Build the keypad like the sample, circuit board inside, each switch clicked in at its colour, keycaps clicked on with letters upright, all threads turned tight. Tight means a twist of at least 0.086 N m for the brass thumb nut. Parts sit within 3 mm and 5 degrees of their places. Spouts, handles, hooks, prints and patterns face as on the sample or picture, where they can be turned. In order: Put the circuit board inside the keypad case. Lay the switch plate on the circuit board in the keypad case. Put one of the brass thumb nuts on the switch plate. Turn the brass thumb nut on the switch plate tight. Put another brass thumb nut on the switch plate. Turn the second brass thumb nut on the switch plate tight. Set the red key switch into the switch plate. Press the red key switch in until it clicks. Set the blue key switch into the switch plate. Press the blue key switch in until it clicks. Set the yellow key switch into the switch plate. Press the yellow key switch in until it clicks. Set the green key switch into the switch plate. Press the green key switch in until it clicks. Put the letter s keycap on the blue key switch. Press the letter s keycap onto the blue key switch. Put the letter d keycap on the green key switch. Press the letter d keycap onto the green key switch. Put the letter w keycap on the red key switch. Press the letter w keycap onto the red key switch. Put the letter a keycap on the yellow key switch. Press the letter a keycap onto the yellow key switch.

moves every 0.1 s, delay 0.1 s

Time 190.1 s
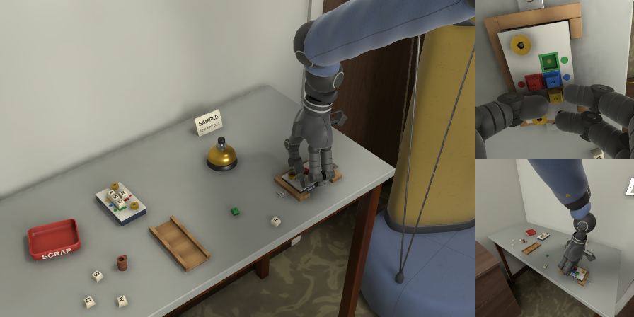C539 R536718504490599490544496410012t500481659i515518660m485513659e585566435

Rm500504501
hold
hold
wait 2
R501494501500500499500
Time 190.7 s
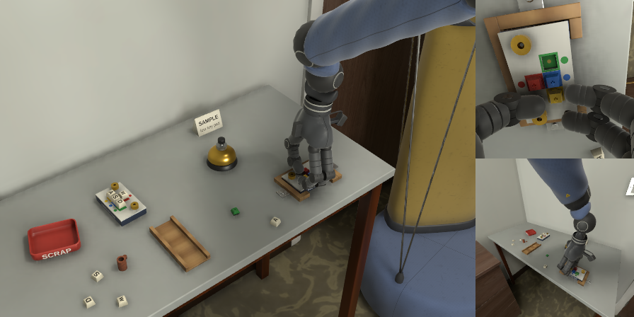C539 R536718504490599490544496410017t500479659i515519661m485519660e585566435

R502490500501500499500
R504492497503500497500
R506497493505500495500
R507499492506500494500
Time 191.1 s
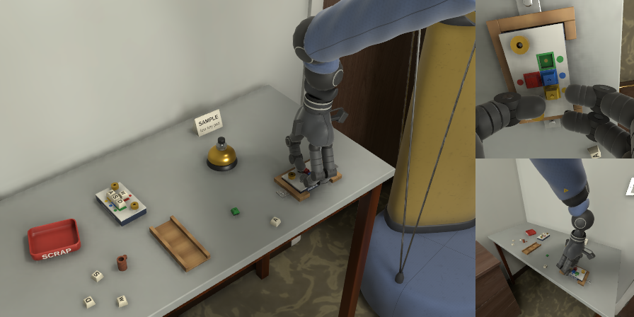C539 R537716503493600493544497410017t500479659i515519661m485519660e587562435

R506499493506500494500
R504500496
R502501499
R501502501
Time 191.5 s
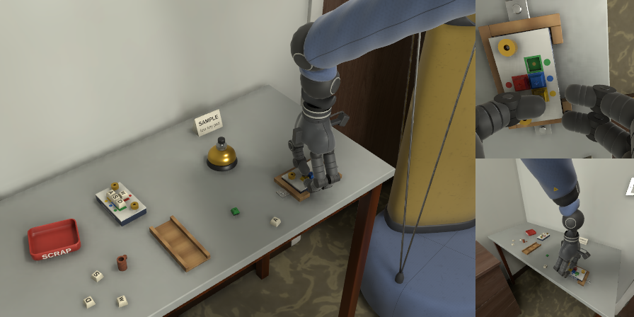C539 R539716501500600500544500410017t500479659i515519661m485519660e591560434

R501503501500500500500
R502505501
R502508500t500500501
R502510499t500499502
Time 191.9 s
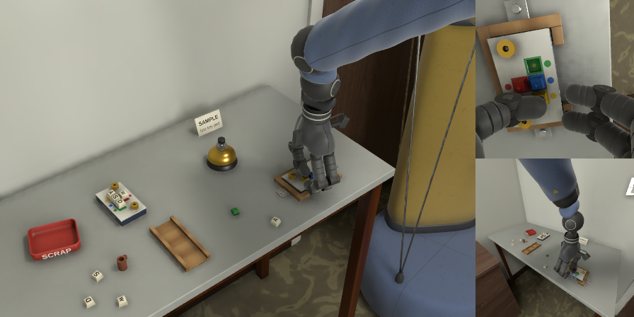C539 R539718501499600500544501410016t500480656i515519661m485519660e591562434

R502511498t500499504
R503512498
R503513497t500498507
Rt500497509
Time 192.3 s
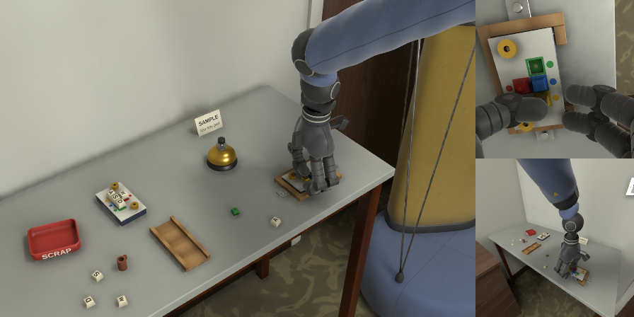C539 R539719502499600501544502410015t500482652i515519661m485519660e592563434

Rt500496511
Rt500495512
Rt500495513
Rt500494513
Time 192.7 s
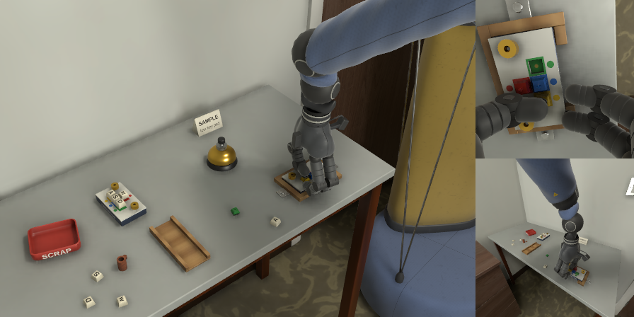C539 R539719502499600502544502410015t500482653i515519661m485519660e592563434

Rt500494514
Rt500493514
R503510497t500492514
R503507497t500492514
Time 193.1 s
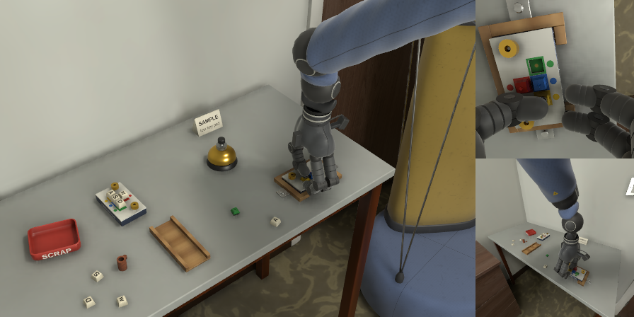C539 R539718501499600502544502410015t500482655i515519661m485519660e593563434

R503505498t500492512
R502503499t500491511
R502501500
R501499501t500492507
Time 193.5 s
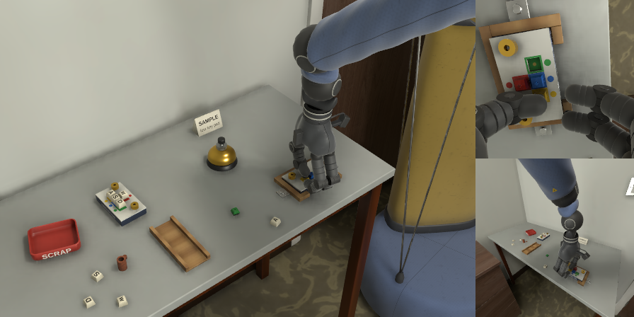C539 R539716501499600501544502410016t500480662i515519661m485519660e593561433

R501495501
R499492501499500499500t500493503
R493493499499499499500t500495500
R486496496500498498500t500502495
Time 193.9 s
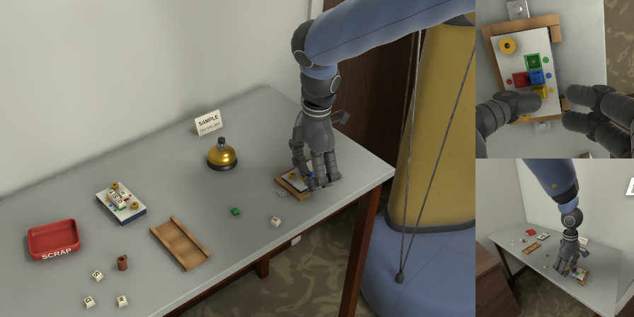C539 R539714500500600501544501410023t500473667i515519661m485519660e592559434

R477499491501496498500t500506493
R468499486501494497500t500506494
R460499482501493496500t500504496
R454499480501492496500e468502509
